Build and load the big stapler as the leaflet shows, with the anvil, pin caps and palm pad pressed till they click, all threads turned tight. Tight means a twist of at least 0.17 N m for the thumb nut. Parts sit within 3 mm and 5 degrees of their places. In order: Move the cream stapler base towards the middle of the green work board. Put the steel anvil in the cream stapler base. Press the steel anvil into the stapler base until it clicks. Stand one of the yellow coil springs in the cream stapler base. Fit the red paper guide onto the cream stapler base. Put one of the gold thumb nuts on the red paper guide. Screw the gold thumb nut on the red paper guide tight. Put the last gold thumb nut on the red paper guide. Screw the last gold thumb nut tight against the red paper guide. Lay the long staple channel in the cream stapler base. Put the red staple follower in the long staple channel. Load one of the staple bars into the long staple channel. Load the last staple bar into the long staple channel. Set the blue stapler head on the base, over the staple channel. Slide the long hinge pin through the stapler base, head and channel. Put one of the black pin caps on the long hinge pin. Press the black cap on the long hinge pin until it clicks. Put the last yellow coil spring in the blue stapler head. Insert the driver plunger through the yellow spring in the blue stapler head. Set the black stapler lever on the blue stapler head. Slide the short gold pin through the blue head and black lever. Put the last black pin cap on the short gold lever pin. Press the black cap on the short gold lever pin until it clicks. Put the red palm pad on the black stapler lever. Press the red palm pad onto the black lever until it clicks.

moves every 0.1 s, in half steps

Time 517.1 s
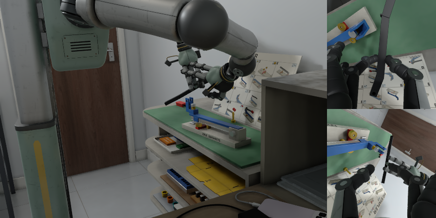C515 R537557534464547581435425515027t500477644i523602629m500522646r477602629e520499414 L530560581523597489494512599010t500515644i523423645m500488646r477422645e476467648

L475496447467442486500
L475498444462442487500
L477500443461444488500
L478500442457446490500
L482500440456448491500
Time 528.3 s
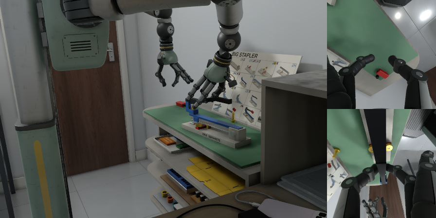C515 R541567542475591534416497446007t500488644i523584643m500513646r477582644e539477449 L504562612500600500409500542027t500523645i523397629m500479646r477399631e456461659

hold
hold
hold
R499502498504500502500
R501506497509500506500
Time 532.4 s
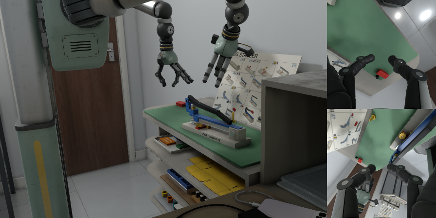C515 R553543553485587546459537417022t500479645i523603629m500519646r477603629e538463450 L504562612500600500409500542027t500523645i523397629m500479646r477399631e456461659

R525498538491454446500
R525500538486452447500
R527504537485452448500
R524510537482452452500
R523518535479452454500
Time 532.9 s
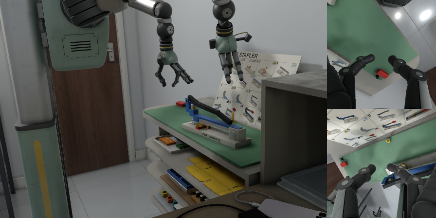C515 R562545564511594534519531407022t500479645i523603629m500519646r477603629e536453470 L504562612500600500409500542027t500523645i523397629m500479646r477399631e456461659

R522526533476452453500
R523540531475454454500e482490591
R522558529473458460500
R518584524482472476500
R514608517492488488500
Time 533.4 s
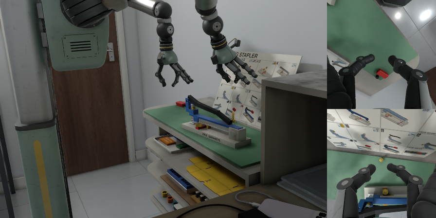C515 R568558573534592522560497420022t500479645i523603629m500519646r477603629e532454493 L504562612500600500409500543027t500523645i523397629m500479646r477399631e456461659

R509610506e515592526
R503594501502500499500e514586510
R499570496e509566506
R495548496e505548504
R496522498e503528501
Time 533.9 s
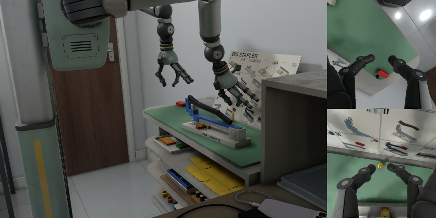C515 R570580574535591522561496421022t500479645i523603629m500519646r477603629e535472497 L504562612500600500410500543027t500523645i523397629m500479646r477399631e456461659

hold
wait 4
R498498497
hold
hold
R498506497t500501500m500499500
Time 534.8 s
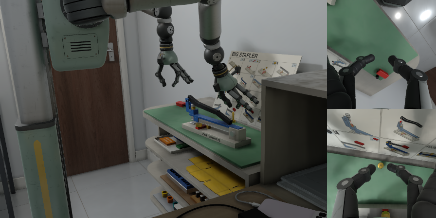C515 R570582574535591522561496420022t500479645i523603629m500519646r477603629e535473497 L504562612500600500409500542027t500523645i523397629m500479646r477399631e456461659

R496518498t500503499i500499501m500496499r500499500
R493528497501500502500t500509497i500496504m500486495r500496504
R493530497t500501500i500500499m500499500r500501500
R496530498t500506498i500498501m500492497r500498502e501534502
R499532498t500497502i500502498m500506503r500502498e501546497
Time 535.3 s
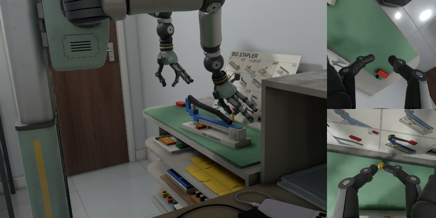C515 R569590574534591522561496421011t500484644i523600631m500512645r477601631e535479497 L504562612500600500409500542027t500523645i523397629m500479646r477399631e456461659

R499526498500500500500m500505502e501536497
R498518497
R499508498
hold
hold
hold
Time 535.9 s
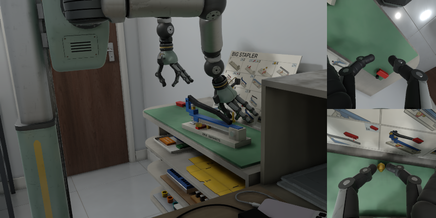C515 R569594574534591522561496421018t500481645i523603629m500517646r477603629e535484497 L504562612500600500409500543027t500523645i523397629m500479646r477399631e455461659

Rt500504500m500497500
Rt500506500m500496500
Rm500495500
Rt500506500m500495500
Rt500506500m500495500
Rt500506500m500495500
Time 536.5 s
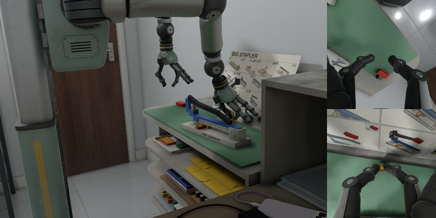C515 R569594574534591522561496421006t500488646i523603629m500511647r477603629e535484497 L504562612500600500409500542027t500523645i523397629m500479646r477399631e455461659

Rt500503498m500496498r500499501
Rt500507496i500496504m500488494r500495504
Rt500512494i500494505m500480490r500494505
Rt500513494i500494505m500480490r500494505
Rt500513494i500494505m500480490r500494505
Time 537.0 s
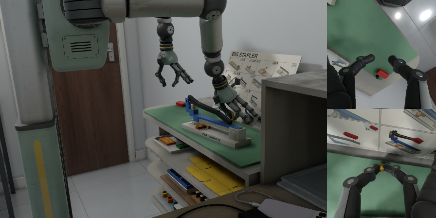C515 R569594574534591522561496421002t500489645i523597634m500510646r477598633e535484497 L504562612500600500409500542027t500523645i523397629m500479646r477399631e456461659

Ri500494505r500494505
R496494498i500493505r500493505 L498496497t500501500m500499500
R496478498t500513494i500494504r500493504 L501486490497506499500
R499456498r500494504 L502476482494518499500
R501430497i500495503r500493504 L505474468492534498500
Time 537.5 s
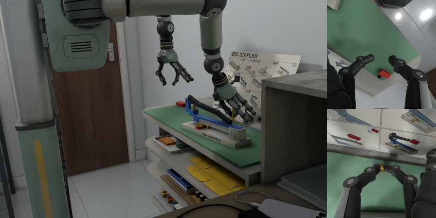C515 R569590574534591522561496421002t500490645i523589640m500510646r477588640e536481496 L505560611500600498412501548028t500524645i523397629m500478646r477399631e455461659

R498410497i500495503r500493504 L508478458489548498500
R495392496 L511482455487558494500e508490494
R491384494 L511484455483564492500e503492498
R480384492505504504500i500497501r500497501 L508484458483568489500
R470390487511510509500 L507484460482568488500
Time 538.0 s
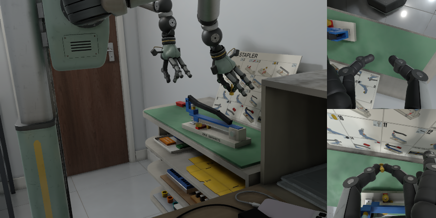C515 R567565573534591523560497420002t500490645i523585642m500510646r477581644e536463489 L507556601501599486444512582028t500524645i523397629m500478646r477399631e456459658

R457406478521518517500 L508484458483568485500
R449422474531526525500i500496502r500498501 L509484460482568483500
R441446469536532529500 L508486461482566481500e497500499
R436466468537532533500 L509486463483566478500
R427482467536532536500 L507486464483564475500
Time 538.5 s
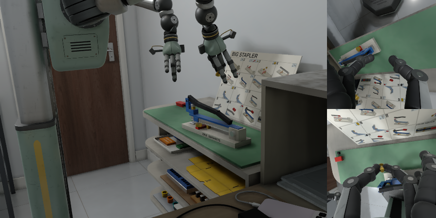C515 R552544567521589541535533412002t500490645i523579645m500510646r477578645e538459465 L510552589502594467513532594028t500524645i523397629m500478646r477399631e455459659

R425492466535532539500 L507486464482564473500
R421500464533530538500 L506486462484564472500
R417502462530528538500 L509486460485562469500
R411506460527524537500e483548417 L510484457485560467500e508502497
R411514463522518533500 L511484455485558467500e511498498
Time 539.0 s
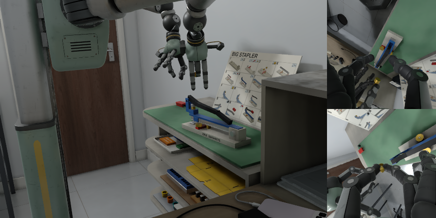C515 R531543558506578562494562422002t500490645i523579645m500510646r477578645e536473440 L513548579503588452570533563028t500524645i523397629m500478646r477399631e455461659

R428530478513510520500 L509486453486552468500e516498494
R452544496 L507492457487542473500
R476542514501500502500 L507504467491526482500
R493532522 L503512476496512491500
R500516514 L500508486
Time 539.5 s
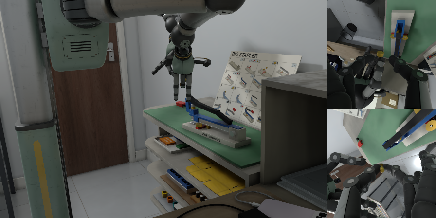C515 R520553558502575567484566427002t500490645i523579645m500510646r477578645e536482438 L516547568503582443592520534028t500524645i523397629m500478646r477399631e459462658

R498504504 L497502492499502498500
hold
hold
L500508493503500501500
L501516487506500501500
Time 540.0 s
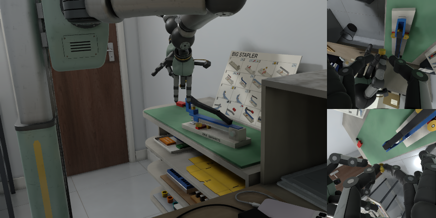C515 R519554558502575567485566426002t500490645i523579645m500510646r477578645e536483439 L516549567503582443592520533028t500524645i523397629m500478646r477399631e461463657

L502522482506500501500
L501524480
L499522484503500501500
L498516489
L498508494
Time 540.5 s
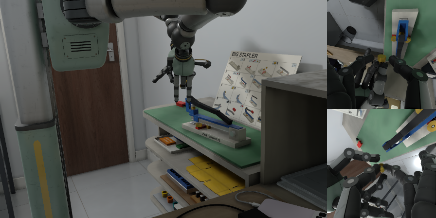C515 R519554558502575567485566426002t500490645i523579645m500510646r477578645e536483439 L516555563502584446592520533028t500524645i523397629m500478646r477399631e467464654

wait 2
Lt500499500m500501500r500498498
Lt500496500m500505500
Lt500492500m500508500
Lt500490500m500510500
Lt500498500i500501501m500503499
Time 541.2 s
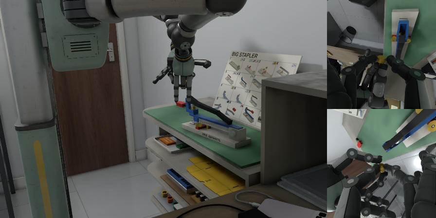C515 R519554558502575567485566426002t500490645i523579645m500510646r477578645e536483439 L516555563502584446592520534016t500518645i523397629m500484647r477400632e467465654

Lt500495498i500504503m500509496r500499499
Lt500490496i500506505m500517493r500503502
Lt500487495i500506505m500519492r500506504
Lt500488495i500506505r500506505
Lt500487495i500506505m500519492r500504503
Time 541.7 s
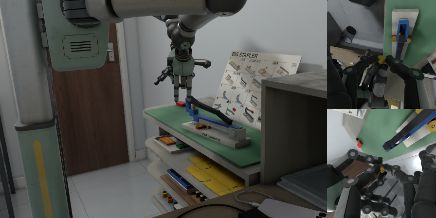C515 R520553558502575567485566427002t500490645i523579645m500510646r477578645e536483439 L516555563502584446592520534012t500516644i523404634m500486646r477408638e467465654

Li500507505r500502501
Li500507504
Rt500510496i500499500m500485493 Li500506504r500502501
Rt500503499m500495498 Li500507504r500504503
Rt500499500i500501500m500501500 Li500507504r500505503
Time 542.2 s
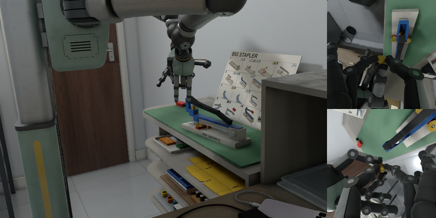C515 R519554558502575567485566427003t500489645i523578645m500510646r477578645e536483439 L516555563502584446592520534012t500516644i523413641m500486646r477412640e467465654

Ri500501500 Li500504502r500503502
Rt500499500 Li500503501r500500499
Rt500499500m500500499 Li500503501r500500499
Rt500497500m500502500 Li500503501r500501500
Rt500492500i500508496m500507500r500508496 Li500503501r500505503
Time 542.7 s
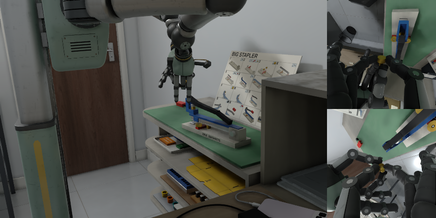C515 R519554558502575567485566426008t500487645i523579645m500512646r477578645e536483439 L516555563502584446592520534012t500516644i523420644m500486646r477415642e467465654

R498496497t500489499i500513492m500510500r500514492 Lr500506503
R497484485t500492500i500517489m500507500r500514492
R494474473498502501500i500515489r500513491
R478474459498506508500i500511492r500512491
R467484450495510518500i500507495r500510493
